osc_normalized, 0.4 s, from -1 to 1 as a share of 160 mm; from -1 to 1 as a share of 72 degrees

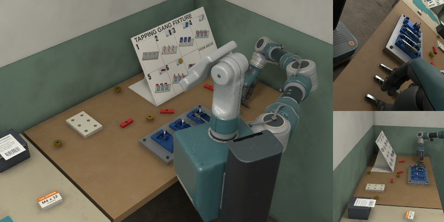R 535 -394 42, -1 6 -100, -33 94 6, 16, tips 15 31 125, 23 63 126, 6 63 126, -10 41 66, -21 39 60. Base. Camera -713 475 1159, 72 -30 -62, -38 -92 0

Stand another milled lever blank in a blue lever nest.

[-0.003, -0.004, -0.003, 0.001, 0.000, 0.004, 0.66, 0.000, 0.000, 0.000, 0.000, 0.000, 0.000, 0.000, 0.000, 0.000, 0.000, 0.000, 0.000, 0.000, 0.000, 0.000, 0.000, 0.000, 0.000]
